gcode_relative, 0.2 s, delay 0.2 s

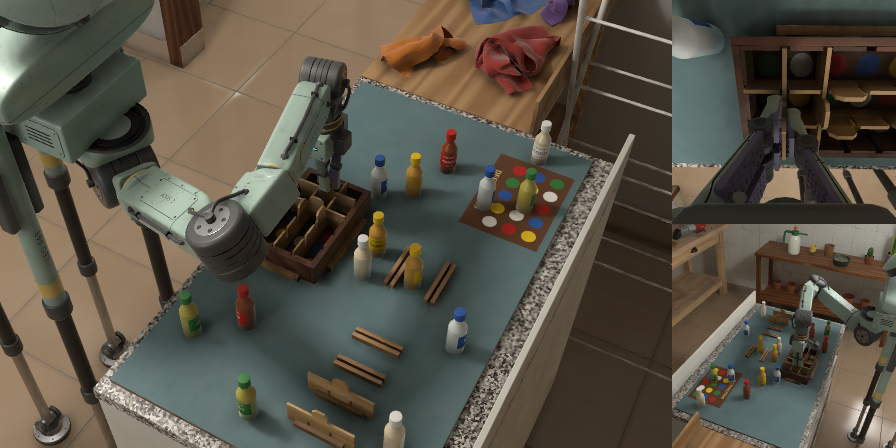R 506 233 92, 1 1 -100, 0 -100 -1, 3. Base. Camera 1096 -781 1273, -33 58 -74, 87 49 0

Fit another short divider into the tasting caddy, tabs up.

G91 G1 X-0.6 Y-0.2 Z-0.6 A0.0 B0.0 C0.0 S0.0
